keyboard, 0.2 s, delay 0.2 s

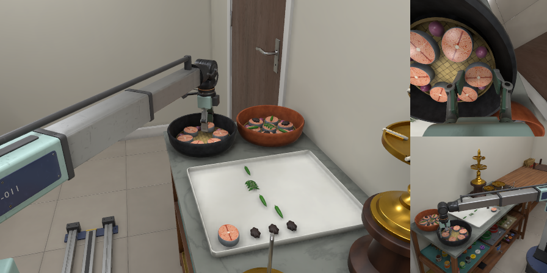R -10 604 1186, 0 100 0, 31 0 95, 56. Base. Camera 647, -2 48 88, 100 3 0

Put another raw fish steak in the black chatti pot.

> z5
